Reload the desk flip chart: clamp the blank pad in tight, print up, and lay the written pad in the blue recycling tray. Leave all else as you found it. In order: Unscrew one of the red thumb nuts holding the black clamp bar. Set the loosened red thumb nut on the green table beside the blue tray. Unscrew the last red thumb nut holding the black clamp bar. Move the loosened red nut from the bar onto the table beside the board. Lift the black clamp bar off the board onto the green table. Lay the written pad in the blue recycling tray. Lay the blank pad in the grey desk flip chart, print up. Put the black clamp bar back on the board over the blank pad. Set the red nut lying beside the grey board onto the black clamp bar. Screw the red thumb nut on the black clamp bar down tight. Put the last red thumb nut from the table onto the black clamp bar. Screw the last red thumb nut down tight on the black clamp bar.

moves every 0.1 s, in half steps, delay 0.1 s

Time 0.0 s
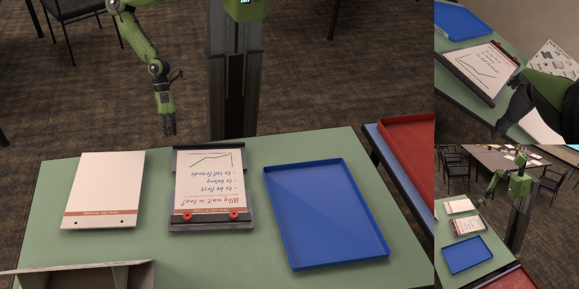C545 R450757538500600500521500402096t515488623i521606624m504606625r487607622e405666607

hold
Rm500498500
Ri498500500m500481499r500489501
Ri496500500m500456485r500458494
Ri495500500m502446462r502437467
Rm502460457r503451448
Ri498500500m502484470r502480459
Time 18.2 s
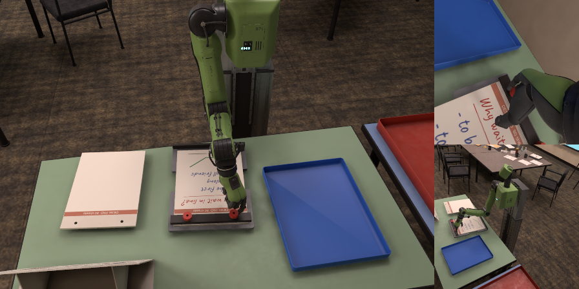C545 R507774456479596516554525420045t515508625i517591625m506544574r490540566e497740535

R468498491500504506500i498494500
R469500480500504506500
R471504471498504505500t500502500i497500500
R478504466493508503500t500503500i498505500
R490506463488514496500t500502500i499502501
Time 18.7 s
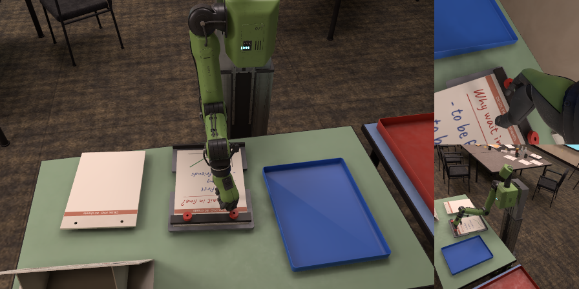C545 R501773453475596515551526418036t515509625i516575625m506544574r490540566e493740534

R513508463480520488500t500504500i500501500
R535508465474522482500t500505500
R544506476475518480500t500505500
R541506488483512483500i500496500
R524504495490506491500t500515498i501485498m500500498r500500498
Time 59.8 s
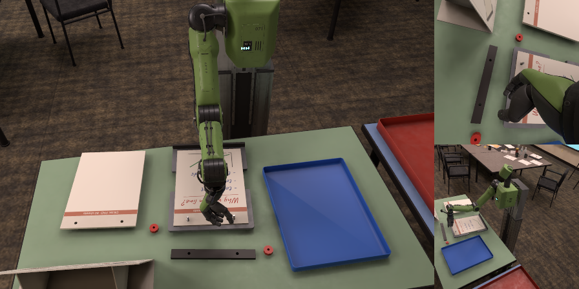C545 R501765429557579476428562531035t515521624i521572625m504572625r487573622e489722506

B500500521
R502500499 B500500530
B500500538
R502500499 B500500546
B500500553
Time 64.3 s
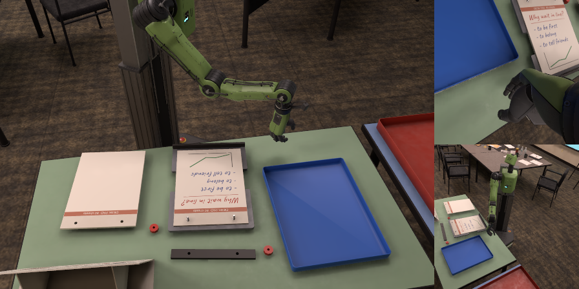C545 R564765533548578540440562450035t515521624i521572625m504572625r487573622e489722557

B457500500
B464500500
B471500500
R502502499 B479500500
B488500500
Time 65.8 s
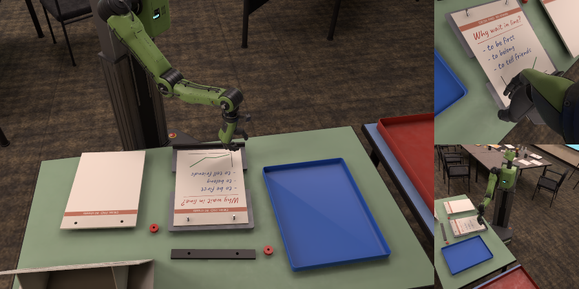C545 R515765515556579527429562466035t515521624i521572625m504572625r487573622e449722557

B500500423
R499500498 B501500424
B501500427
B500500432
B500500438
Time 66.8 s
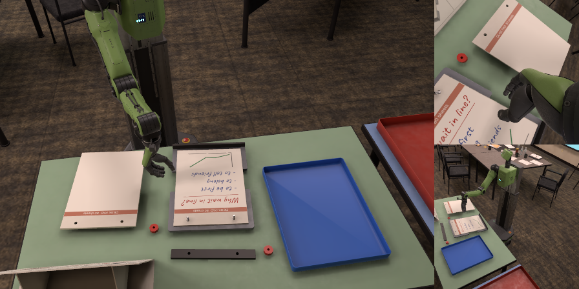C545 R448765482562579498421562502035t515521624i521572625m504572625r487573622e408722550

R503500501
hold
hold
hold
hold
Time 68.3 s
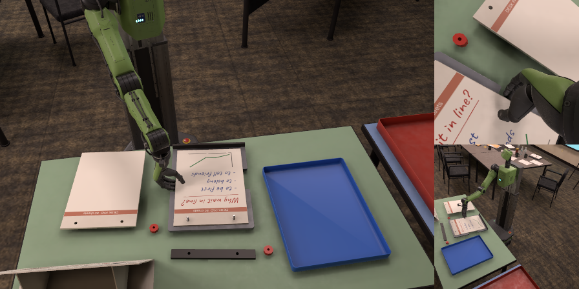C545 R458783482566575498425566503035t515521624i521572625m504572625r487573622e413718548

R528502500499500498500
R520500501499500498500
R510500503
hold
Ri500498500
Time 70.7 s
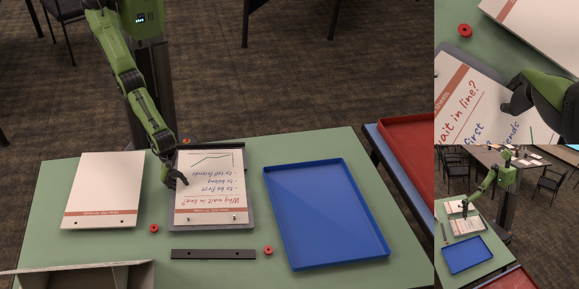C545 R464784482567574498426567503017t515537624i521572625m504566625r487571622e416715547

hold
Rt501514495
hold
Rr500497499
R499496496
R499490496500500500500
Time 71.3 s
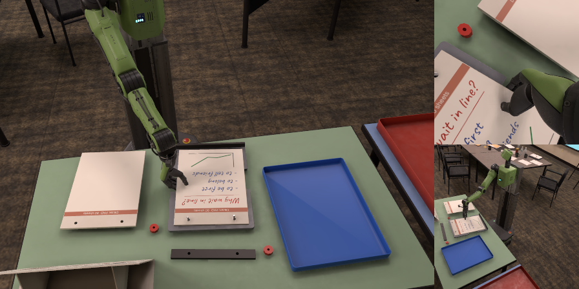C545 R464783482567574497426567503014t516539623i521570624m504565625r488570621e416715548

R499480496497500499500
R500468496497498497500
R503456497495498498500t501511495m500493497
R507448497494498496500t501508497i499490499
R514442497493498494500m500492497r500497500
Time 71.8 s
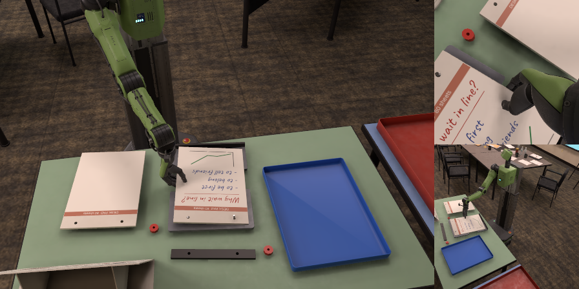C545 R464777482569572496428569500008t516544621i521570624m504566625r488569621e415719550

R516438498493496494500m500492497r500497500
R518436497493496494500t502507497m500492497r500499500
R522436496493494494500m500492497r500499500
R526438496493494494500t502507498i500494498m500491497r500499500
R531432496493494494500t501504499i500492498
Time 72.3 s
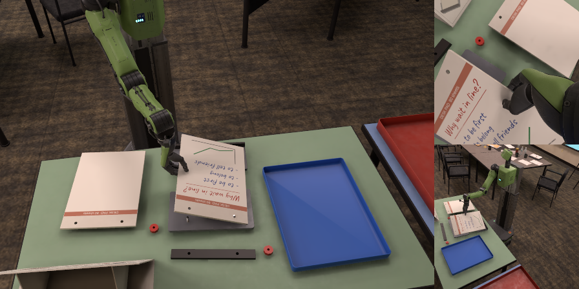C545 R468762483573568494431572494004t516547620i520567625m504564625r488567621e417720553

R532440498493494494500i500491497r500499500
R525460499496494495500t501507498i500494499m501492497r500499500
R517476500t501508497r500499500
R506486500t500509496r500499500
Rt500510496i500494498m500492497
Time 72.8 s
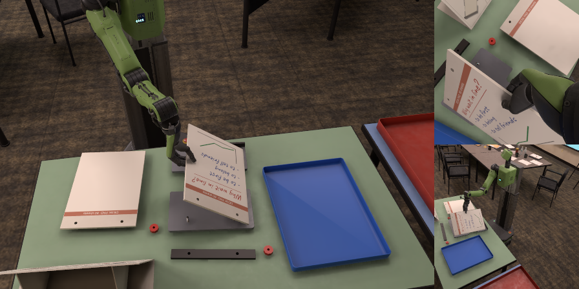C545 R474750482576565495435575488003t516545622i520564624m504562624r488565621e421717552

Rr500499500
hold
R499498503r500499500
R501496502t501515494i500491498m501490496r500498500
R507490502500498500500t504530482i500481493m501485493r500496499
R515484500499496498500t506540471i499474488m501481490r500494498
R528472500499496498500i499474488r500494498
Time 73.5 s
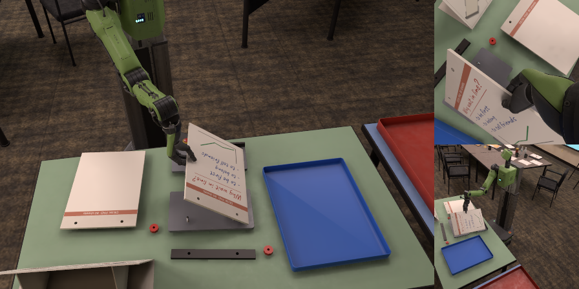C545 R475749482576565495435575488002t516546622i521564625m504562625r488562621e421716552

R539460500499494496500t505540471i496474488m503481490
R544456502499494496500t504541470
R546456501499494498500
R542450503501494497500t502542469r501497500
R532444505499496498500
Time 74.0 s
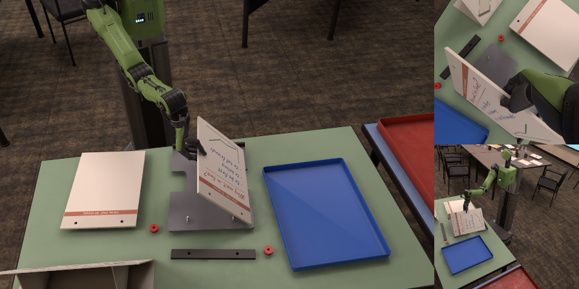C545 R485739482577563499437576484002t520544623i526562624m509561624r488558619e427708549

R519432503t502544467i494477489
R505426502r500496499
R487434494499508498500
R468450485500518500500i491479490m495481490r500494498
R448472471502528499500
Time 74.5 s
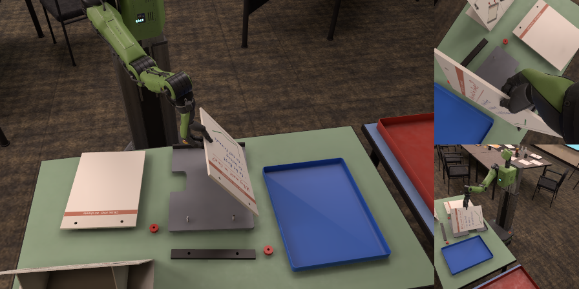C545 R488723480577564499437576484002t520543623i529560623m510561624r488560621e430699544

R437490465499532498500
R433496466499532498500
R438496469499532498500i501477490r501500500
R453496478499524498500
R470496490499516498500t502544467m496480490r500498499
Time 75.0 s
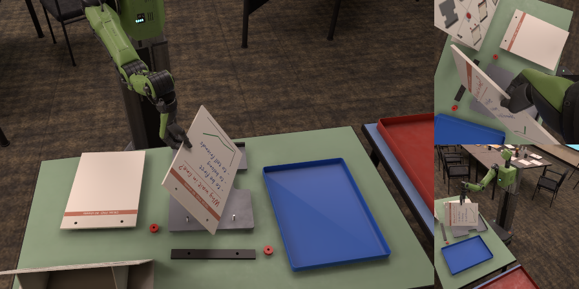C545 R470719469572565475434575505003t520543623i526561624m510561624r488556620e422701539

R488494498i491480491r500495498
hold
R504496505
hold
Rt506545467i501478490
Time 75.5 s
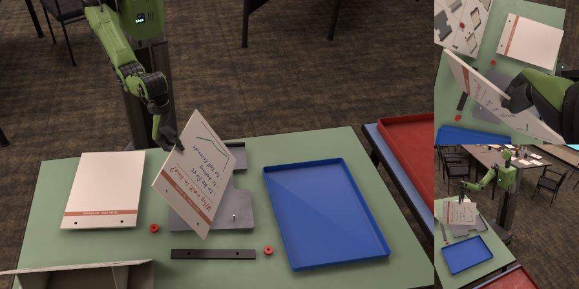C545 R467719467571565472434575508002t516543623i519561624m508561624r488557620e421701539

hold
R503496507
R506496509i494480491m495479489r501494498
R506496509
hold
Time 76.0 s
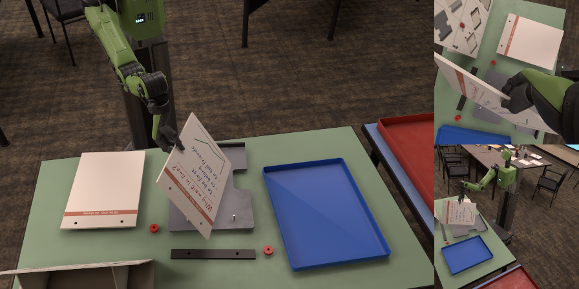C545 R467719467571565472434575507002t516543623i526560624m509561624r488560621e421701539

Rt508545466i497479490m499482490
Rm500483492
B501500501
B508500508
B519500519
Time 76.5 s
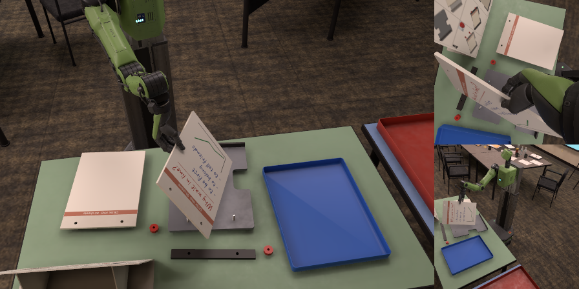C545 R467719467571565472435575507002t516543623i528559623m506560624r489560621e421701539

R510500503 B531501532
R513502499501500497500 B542502543
B551502552
R509498505 B557503557
R505498507 B562504563
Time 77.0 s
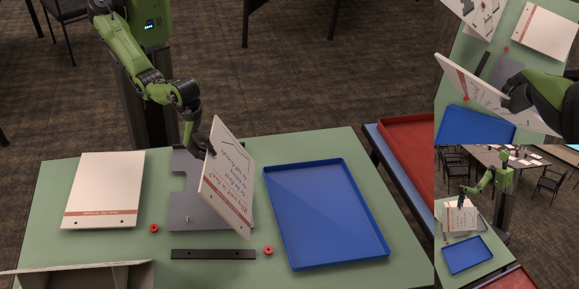C545 R497719460574565482434575499002t517543623i528559623m506560624r489559621e442701524

Rt508545466i492479490m499482491r500492496 B564504565
B564504564
B562504563
B558503558
B551503551
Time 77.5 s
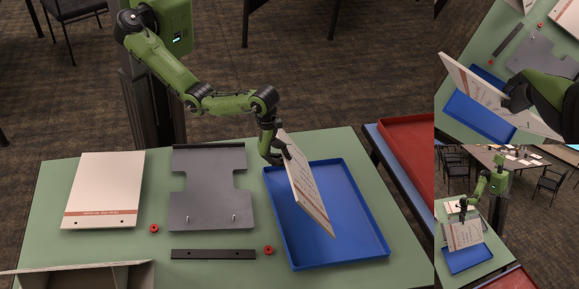C545 R556719456576565501436575483002t517543623i526560624m505560624r489558620e486701506

B542502543
B532501532
R495492509 B521501520
R492492507i494477489r501495498 B509501509
R491492506
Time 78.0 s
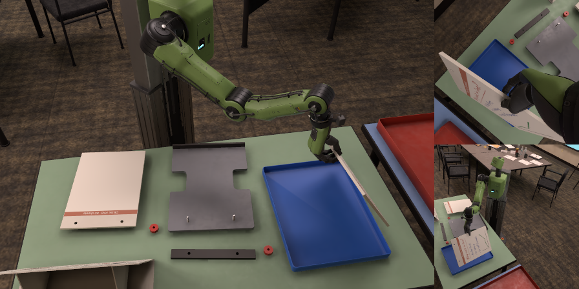C545 R591720461575565512439575474002t517543623i526560624m505560624r489558620e515701499

hold
Ri500479491r500497499
hold
Rt508544466r499500501
hold
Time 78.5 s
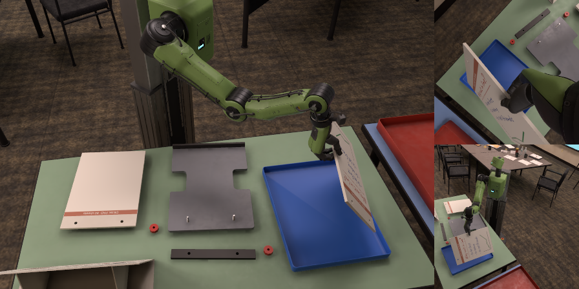C545 R590719460575565511439575474001t518545622i516562624m504560624r489554618e515701499

Rt506542467i504477490r499499500
Rt502540469i505475489r500498500
hold
R498498501t497535473i505472488m501487493r500502501
R495508498496496495500t495531474i505471487m500495498
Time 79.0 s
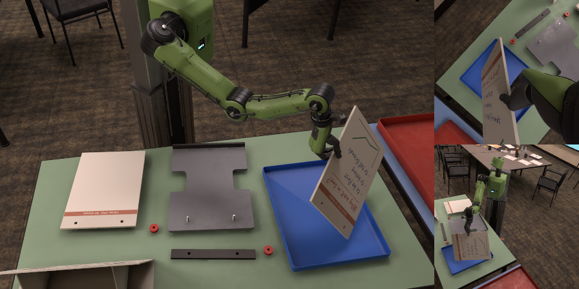C545 R591719461575565512440575474000t529556617i515565624m505551620r489552619e515701499

R490520497493488492500t491522482i504474488m500501502r499500500
R488530496486482486500t489515488i504475489r500497499
R485540495481476484500t487511492i503477491m500502502r500498500
R477546496477474485500t485509495i502481493m500503502
R475542497478478487500t485505498i503483494m500504502r500503501
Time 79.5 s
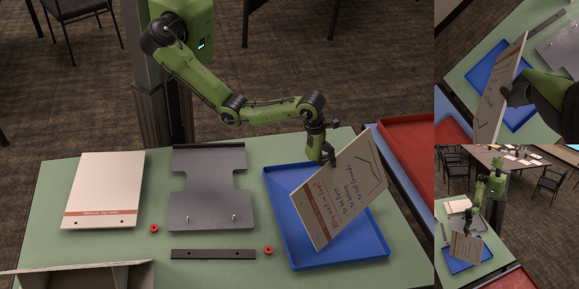C545 R589726460578560515449576460000t536566611i517562623m505547619r488552619e509710501

R482544498483484490500t484501501i504485496m500504503r500503501
R494550500491492493500t483498504i503488497m500505503
R503548501t482494505i503490497m499505502
R510550503t488492506i502493498m499504502
R512544502504502500500t487488507i502494499m500504502r500502501
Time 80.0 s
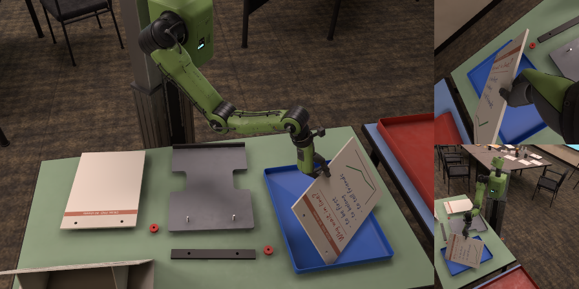C545 R585738460580557518460573445000t535563614i518562625m505552622r488555620e501721505

R507532502507506502500t485479508i503499500m500507502r499506501
R496520501510516503500t486474507i503502501m500509502r499508501
R485520500515524505500t487481505i502500501m500504501r500504500
R477524496518528508500t486478502i502508501m500509501r500509500
R473530491517528510500t486488500i502503500m500503500r500503500
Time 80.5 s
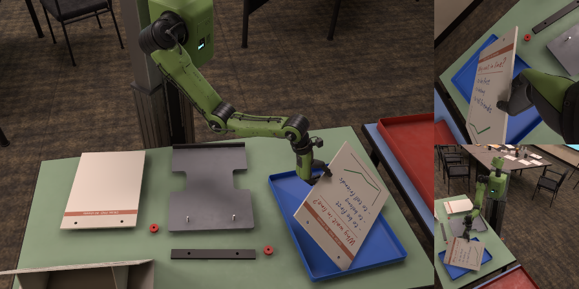C545 R585747460581557513453577456014t523534624i520563625m504562625r487562621e500723506

R470536490517526515500t492487499i502511499m500510500r500510500
R472542489516524518500t499493500i501512499m500510500r500510500
R479548489514520520500t503496500i500512499
R483552490514514520500t503500501m500503500r500503500
R486552491513512521500t502496500i500507500m500505500r500505500
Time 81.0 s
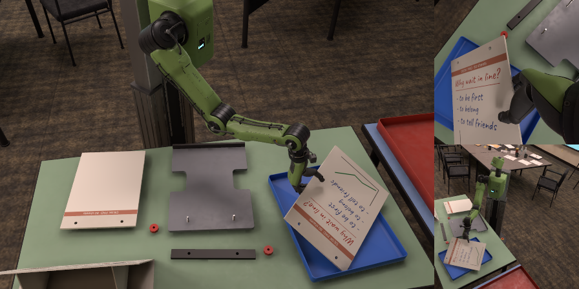C545 R578758458575566503436574481045t513517624i522580625m504575626r487575622e500721504

R486552491512510519500i500505500m500505500r500505500
R488552492508506514500
R493554492504502509500i500499500
R493552494502500506500i500496501
R493546494501500504500i501495501
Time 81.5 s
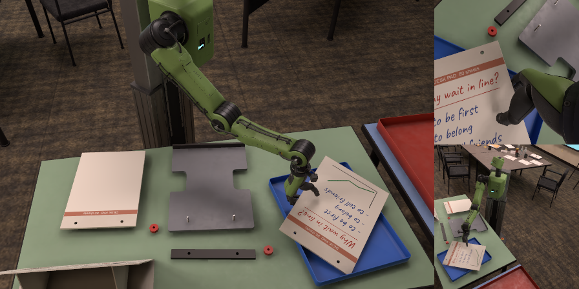C545 R574774456565576504424565493056t515514624i521588624m504580626r487581621e503716500

R490538497501500504500i501494501
R490526495i501494500
R485516495501500502500
R479506495499500503500i500496500
R475502497500498504500i500499500
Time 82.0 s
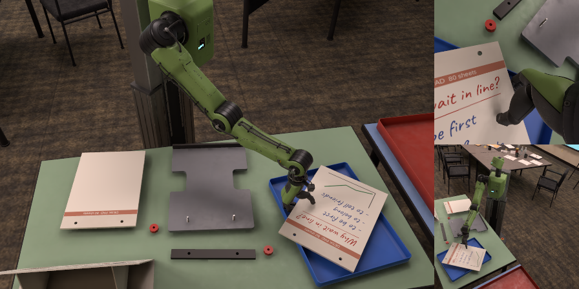C545 R572783456563578505423563494052t515513624i522580625m504580626r487581621e503715498

R473500498
R480496497i500501500
R484496498501500502500
Rm500502499
Rm500503499
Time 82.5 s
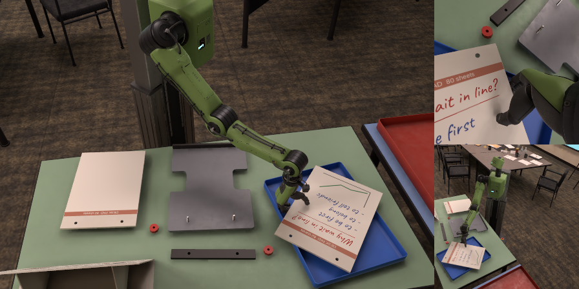C545 R567782455561579505421561493051t515513624i521580625m504579626r487581621e500719499

R498500501
hold
hold
R496500512504498505500m500503501
R497500525508496510500
R495500541511496511500
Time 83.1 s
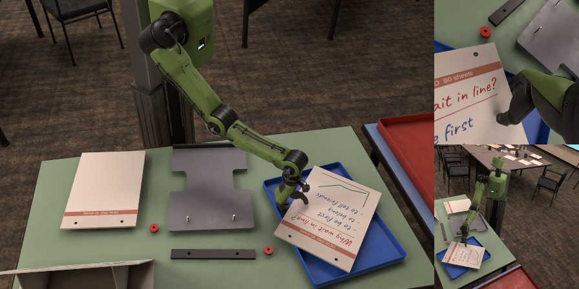C545 R566782457559580507420559494052t515513624i521580625m504581625r487581621e500719499

R493500552513496510500
R491500559511496506500m500499500
R489498560510498503500m500498500
R487500555507502502500
R489500549507502502500
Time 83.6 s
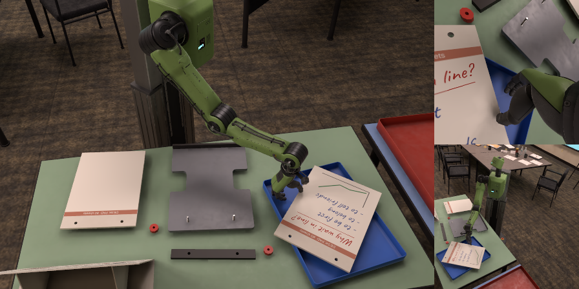C545 R563782471554583517416555498052t515513624i521580625m504581626r487581621e499723505

R492500544507500502500
R495500541506500500500
R497502536504500500500
R497502531505502502500
R500502532505502502500
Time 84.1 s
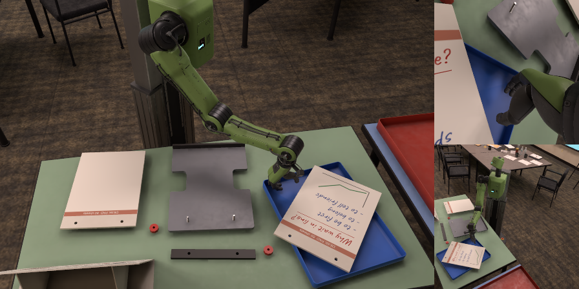C545 R561782482553582521416554502052t515513624i521580625m504581626r488580621e497728513

R501500534504500500500
R500500532504500500500
R500500532505502502500
R500500532505502502500r499501500
R500500532505500502500
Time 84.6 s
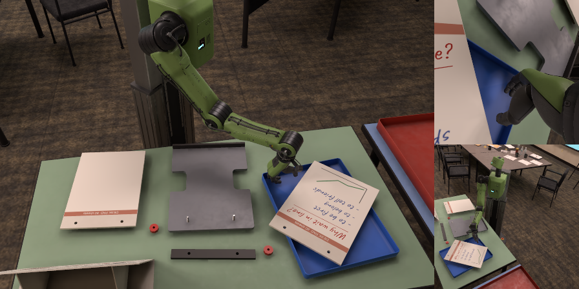C545 R561783490553582524415553505052t515513624i521580625m504581626r488580621e496729517

R500500526505500502500
R501500519
R500498511r499501500
hold
hold
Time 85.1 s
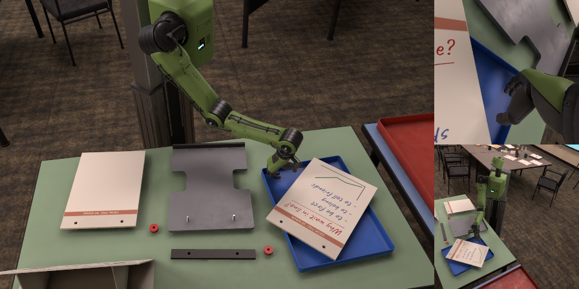C545 R561783495552581526415552506052t515513624i521580625m504581626r488581621e497730520

Rr498501500
hold
R500496500
R501490497
R500482496
R502478493
R502480493r501500500
R502486495r501499500
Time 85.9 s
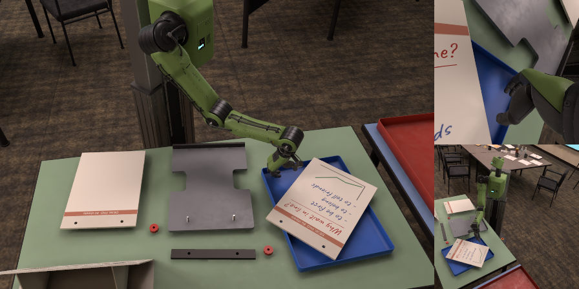C545 R562779494552582526415552506052t515513624i521580625m504581626r486582621e497729520

R501494497r501499500
hold
hold
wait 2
R499502496
R499502496500500500500
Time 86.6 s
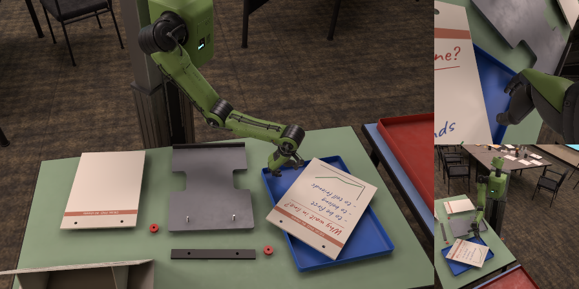C545 R562778493552582526415552506052t515513624i521580625m504581626r487581621e498729519

hold
hold
R500498500
R500490500e502488499
R500476500e502474499
R500462500e502462499
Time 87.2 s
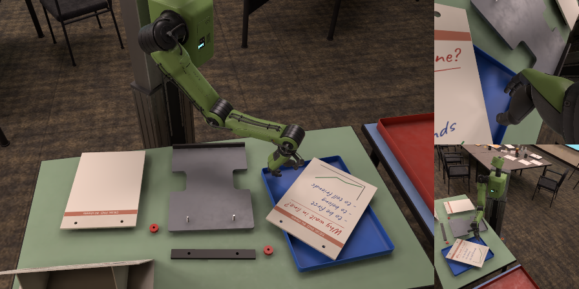C545 R562776493551582526415552506052t515513624i521580625m504581626r487581621e497728519

R500450500e502458499
R500448500e502456499
R500452500e502456499
R500458500e500456500
R500458500e500456500
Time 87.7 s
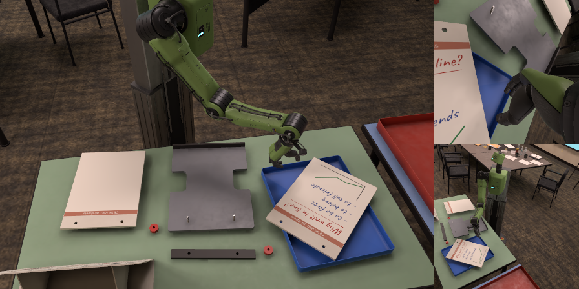C545 R562763492552582526415552506052t515513624i521580625m504581626r487581621e498717519

R501456502e500456500
R500456500e502456499
R500458500e500458500
R500464500e500458500
R500476500e500462500
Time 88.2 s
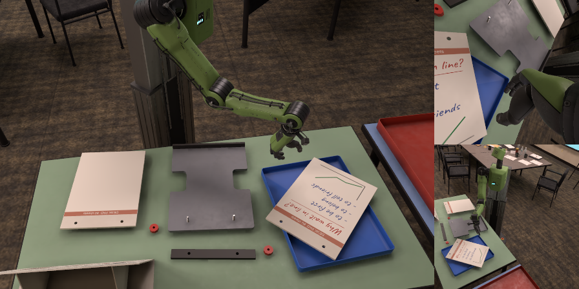C545 R562751493552582526415552506052t515513624i521580625m504581626r487581621e498705519

R500490500
hold
hold
hold
hold
R490506497498504501500t500504500i500496500m500495500r500496500
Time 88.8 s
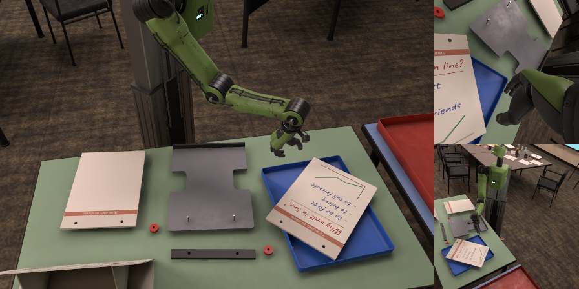C545 R562749492551582526415552506052t515513624i521580625m504581626r487581621e498700519

R477514492496508500500t500505500i500495500r500495500
R457526485492512497500t500505500i500495500m500494500r500495500
R441534480489516494500t500504500i500495500m500495500r500495500
R427536479487518494500t500504500
R423532479485518495500t500513498i499493499m500496499
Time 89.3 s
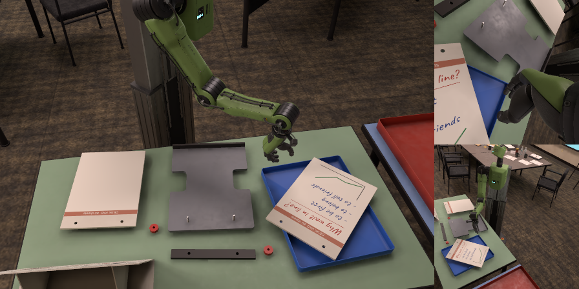C545 R553755489555582517417554510040t515519624i521574625m504574626r487575622e489706521

R420528482485518495500t500502500i500499500m500500499
R419522485485518495500i500501500m500501500
R422514488485516495500
R427508490485512495500
R444504494490508495500
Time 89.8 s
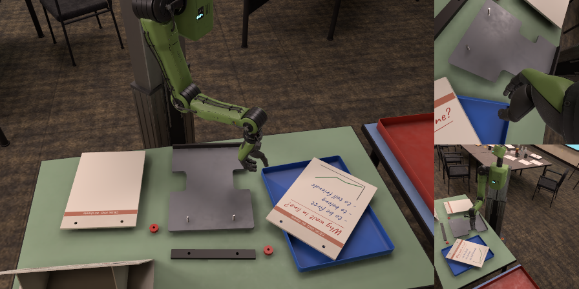C545 R532761484560580495422560516034t515523624i521571625m504572625r487573621e466715527

R464500497493506498500
R485500500
R496500500
hold
hold
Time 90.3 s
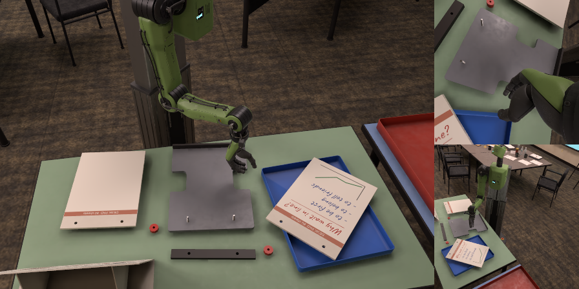C545 R523762483561578488424562516035t515522624i521572625m504572625r487573621e457717530

B500500501
B499500506
B496500516
B493500529
R501500502 B491500542
